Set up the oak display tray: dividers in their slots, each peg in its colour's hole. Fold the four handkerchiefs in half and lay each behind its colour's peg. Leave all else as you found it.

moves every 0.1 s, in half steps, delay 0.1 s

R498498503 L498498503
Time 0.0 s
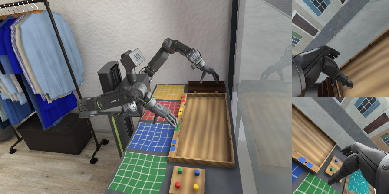C529 R500645442500600500596500473081t513490603i518589604m503590605r489590602l476588586e408623463 L578652545500600500404500527081t513510603i518411604m503410605r489410602l476412586e528608622

L499500502
R498494503
R499490502e501490498 Le503494500
R499484502e501484498
R499478502e501478498 Le504482501
R498474503e501474498 L498500503e506480502
R498468503e501470498 Le506478502
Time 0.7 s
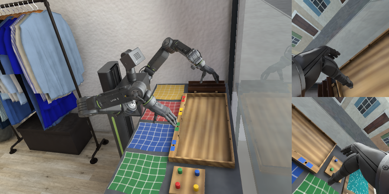C529 R500642442500600500596500473081t513490603i518589604m503590605r489590602l476588586e408620463 L578652544500600500404500527081t513510603i518411604m503410605r489410602l476412586e528606622

R499464504e501466498 Le507474500
R499460504e501460498 Le507470500
R499456502e501456498 Le510466500
R499452502e500452500 Le511464498
R499448502e500448500 Le511462498
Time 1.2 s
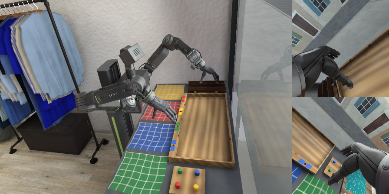C529 R500635442500600500596500473081t513490603i518589604m503590605r489590602l476588586e408612463 L578652544500600500404500527081t513510603i518411604m503410605r489410602l476412586e530600622

R498444503e500446500 Le512460497
R498442503e501444498 Le514458495
R498440503e501442498 Le514456495
R498438503e501440498 Le513456492
R499436502e503440500 Le513458492
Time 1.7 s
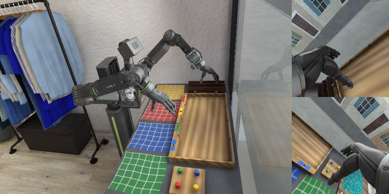C529 R500624442500600500596500473081t513490603i518589604m503590605r489590602l476588586e408601463 L578652544500600500404500527081t513510603i518411604m503410605r489410602l476412586e532591622

R499436502e503442500 L498500503e513460492
R498436503e503442500 Le514462491
R499438504e503442500 Le514462491
R499438504e503442500 Le514462488
R498440503e503442500 Le514462488
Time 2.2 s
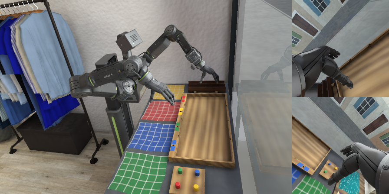C529 R500611442500600500596500473081t513490603i518589604m503590605r489590602l476588586e408589463 L578653544500600500404500527081t513510603i518411604m503410605r489410602l476412586e535583620

R498440503e501444498 Le514464488
R498444503e501444498 L499498502e515464486
R499446502e501444498 Le515466486
R499450502e501446498 Le515466486
R498454503e498448499 Le514468488
